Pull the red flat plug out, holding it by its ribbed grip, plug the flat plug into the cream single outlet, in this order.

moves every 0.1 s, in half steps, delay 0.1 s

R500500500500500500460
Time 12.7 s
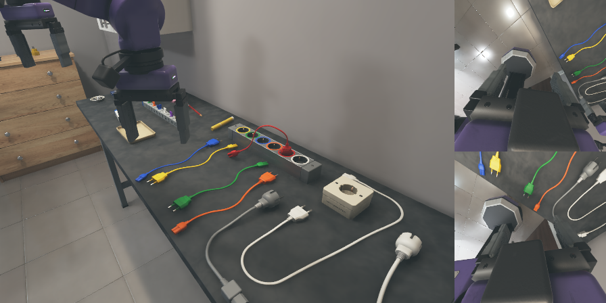C530 R464558364500600500599500484094e394470332 L388533419500600500599500484094e314495384

R517502508504500499460
R542506522509500498463
R575510540517500498500
R601516554523500497500e591502533
R617518564528500496500e592516554
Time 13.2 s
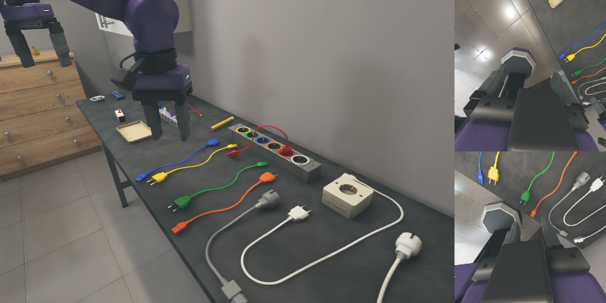C530 R472559368501600506599500484046e400470333 L388533419500600500599500484094e314495384

R624518567528500494500e596524557
R624518567528500492500e604526540
R626520568528500492500e612526519
R624522567530502493500e615530508
R626522568530502493500e616538502
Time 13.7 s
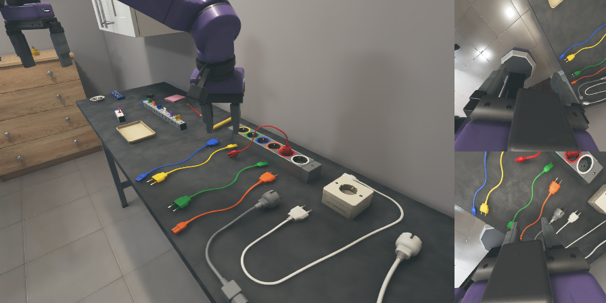C530 R497564382503597525599501484046e422474342 L388533419500600500599500484094e314495384

R624522569530502493500e613546499
R622524569530500493500e613556497
R620530568530500493500e610566496
R617534570530500493500e608578494
R602540564528502494500e596580491
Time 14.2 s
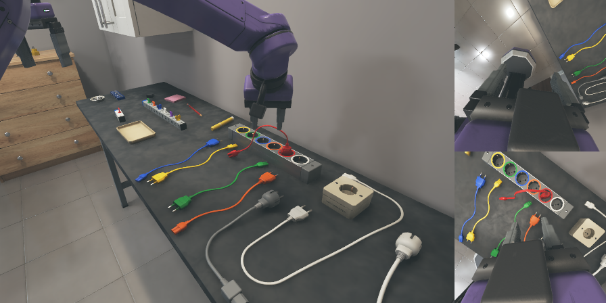C530 R523569397506589545599501484046e446484343 L388533419500600500599500484094e314495384

R580542553524502493500
R551534536517502496500
hold
R508504508
R502498502502500498500
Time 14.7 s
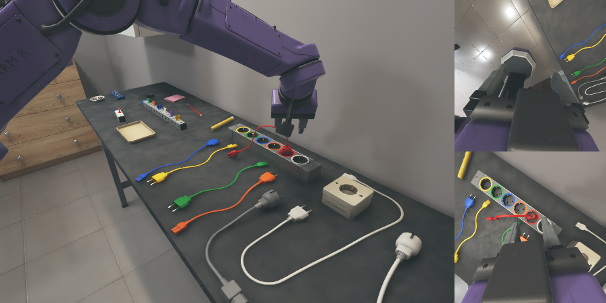C530 R536576405509583556599501484046e461498342 L388533419500600500599500484094e314495384

R500498502
hold
R500506502
R502530511
R504558519500500500496
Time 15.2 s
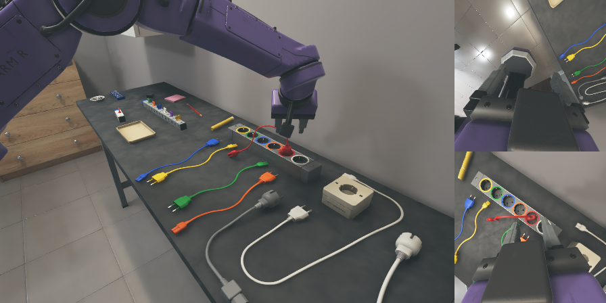C530 R536577406509582556599500484046e461498342 L388533419500600500599500484094e314495384

R507576532
R509580541
R509566543
R506552538
R504532526
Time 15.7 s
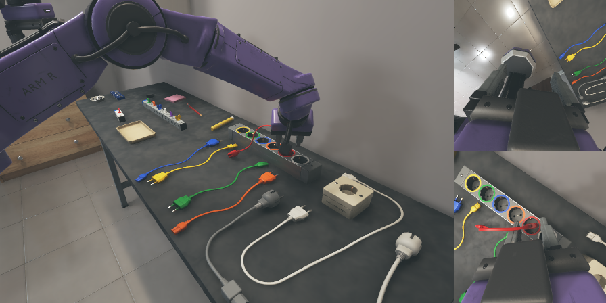C530 R538591413509582556599500484042e465509346 L388533419500600500599500484094e314495384

R501518515
hold
R500502502
hold
R500500500500500500471
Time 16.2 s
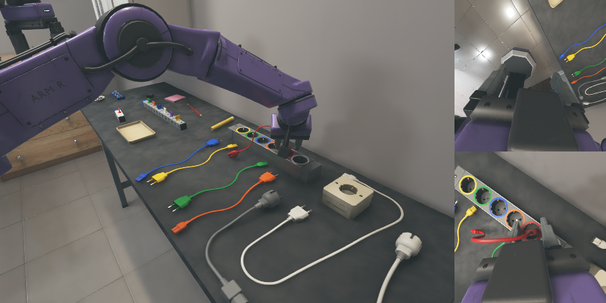C530 R538595416509582556599500484042e466513348 L388533419500600500599500484094e314495384

hold
hold
hold
hold
hold
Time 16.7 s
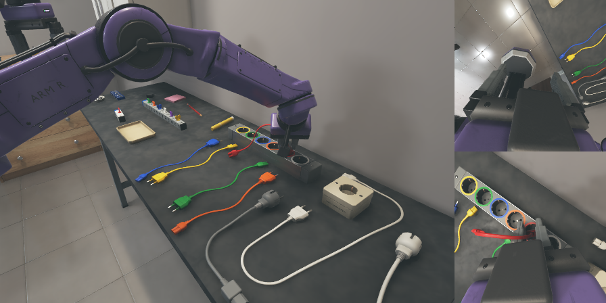C530 R538595416509582557599500484024e466514348 L388533419500600500599500484094e314495384

R500492498
R500484500
R500480500
R500476500
R500474500
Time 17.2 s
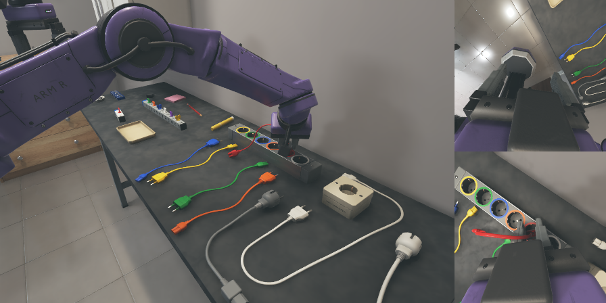C530 R538594416508582556599501484024e466513348 L389533419500600500599500484094e314495384

R498474498
hold
hold
hold
hold
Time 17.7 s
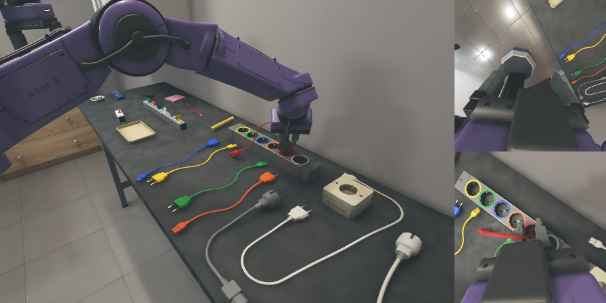C530 R538591416509582556599500484023e466512348 L388533419500600500599500484094e314495384

hold
hold
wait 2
R498502500
hold
hold
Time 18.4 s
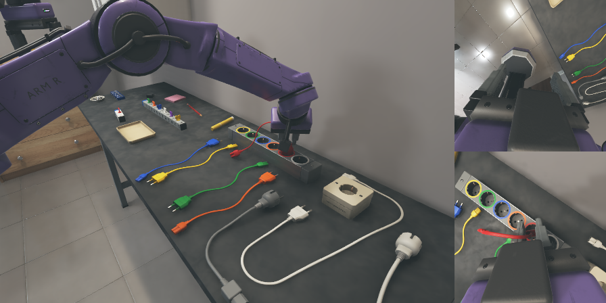C530 R538591416509582557599500484023e466511348 L388533419500600500599500484094e314495384

R498474500
R497442503e483472502
R488408518
R478390534500502500500
R477382540500510500500
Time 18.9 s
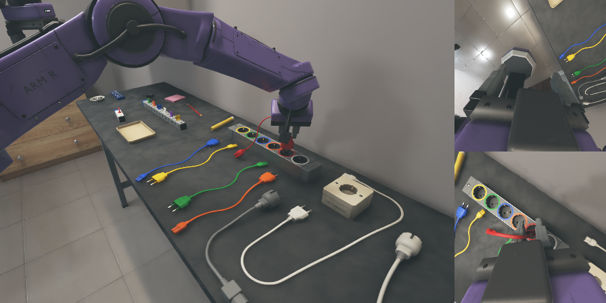C530 R538584417509582557599500484023e464508348 L388533419500600500599500484094e314495384

R485378531500520500500
R501378504500528500500
R516382475500532500500
R536400442500534500500e473458486
R552424417500534500500
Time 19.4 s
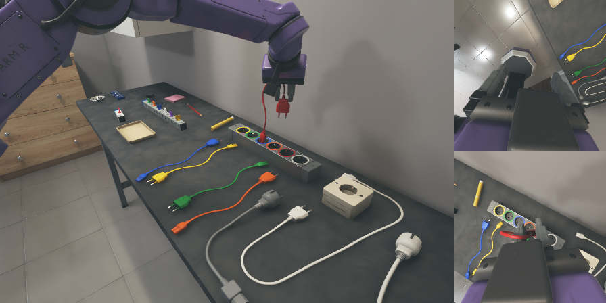C530 R536558421517582555595500470023e455497349 L388533419500600500599500484094e314495384

R564456400500534500500
R568480390500536500500
R569502386500536500500
R567520386498536500500
R564538390498534500500
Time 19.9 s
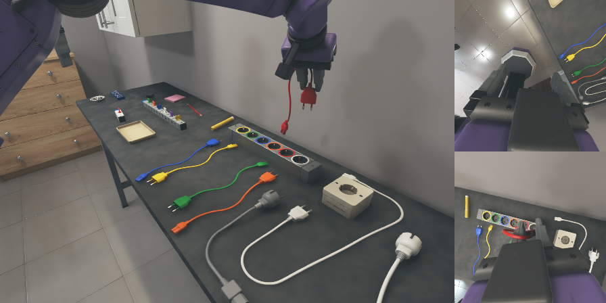C530 R548549401530582549585501447023e454491343 L388533419500600500599500484094e314495384

R563552395498534500500e519514488
R557570402500536500500e522520495
R553584412500536498500e524526501
R544598426500534498500
R534606442498528498500
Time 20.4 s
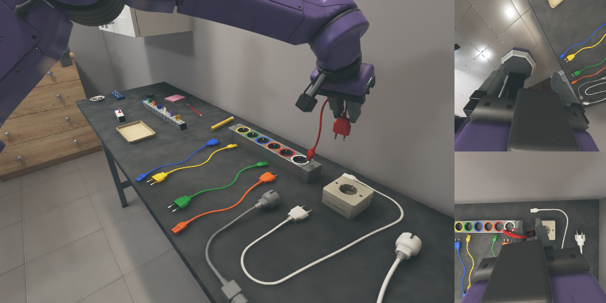C530 R561560379541582539568501427023e459494340 L388533419500600500599500484094e314495384

R521600462498520500500
R511586478
R502554492
hold
hold
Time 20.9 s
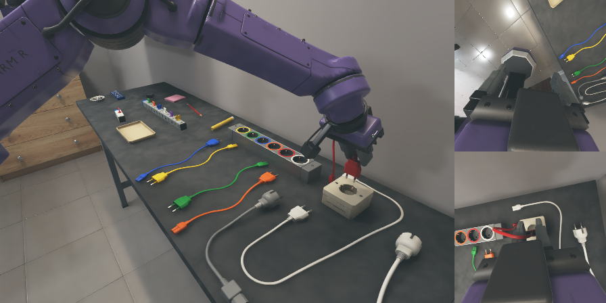C530 R566579371547582533558500418023e464501341 L388533419500600500599500484094e314495384

R498500500
hold
hold
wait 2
R500496502
hold
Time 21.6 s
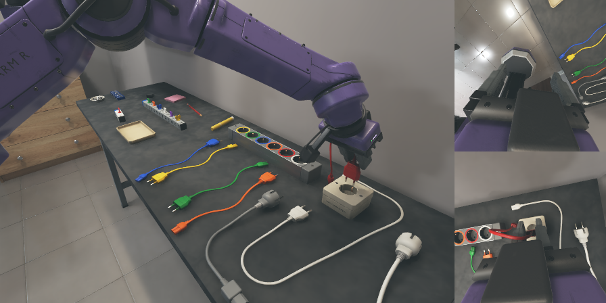C530 R566580371547582533558500418023e465501340 L388533419500600500599500484094e314495384

hold
hold
R502514500
R502530500
R502544500
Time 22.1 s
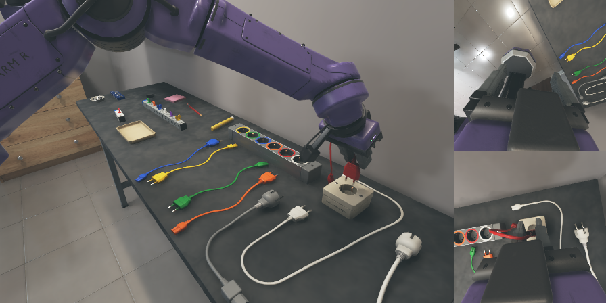C530 R566581371547582533558500418023e465502341 L388533419500600500599500484094e314495384

R502546500
R500540500
R498532500
R498530502
R500532500
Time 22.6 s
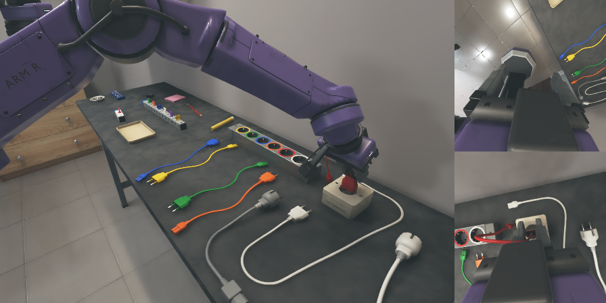C530 R567590371547582533558500418023e467506340 L388533419500600500599500484094e314495384

R500536500
R502538500
R502534500500500500500
R500532498e505516503
R502528498
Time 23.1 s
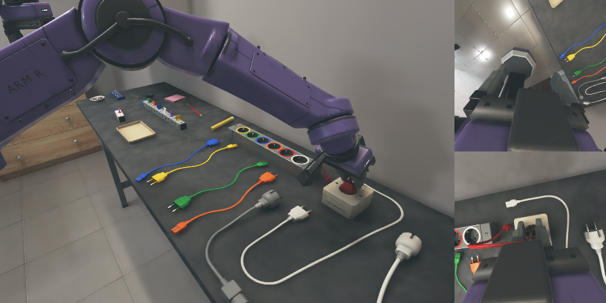C530 R567594372548581533558499418023e469509340 L387532418500600500599500484094e314495384

hold
hold
hold
hold
hold
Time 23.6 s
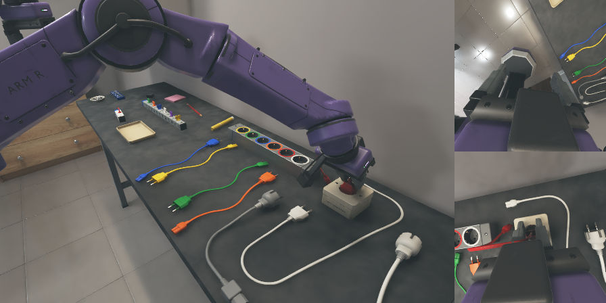C530 R567594372548581533558499418023e469509340 L387532418500600500599500484094e314495384

hold
R500510498
R498496498
R498494498
hold
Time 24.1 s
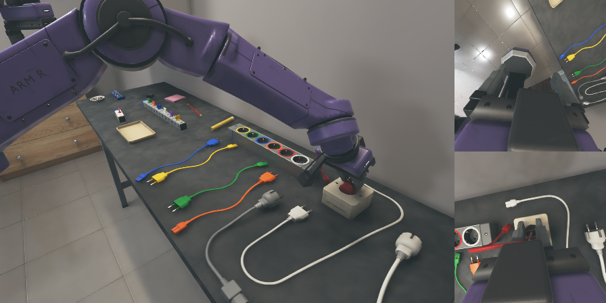C530 R567594372548581533558499418023e469508340 L388533419500600500599500484094e314495384

hold
hold
hold
R498494498500500500522
R497496497
R495492497
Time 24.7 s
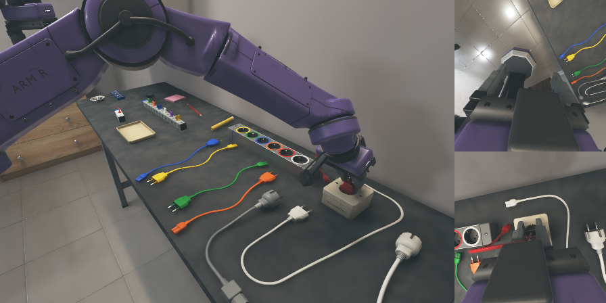C530 R567594372547582533558500418031e468508340 L388533419500600500599500484094e314495384

R491486496
R484462490
R471438481
R459408472
R450392466
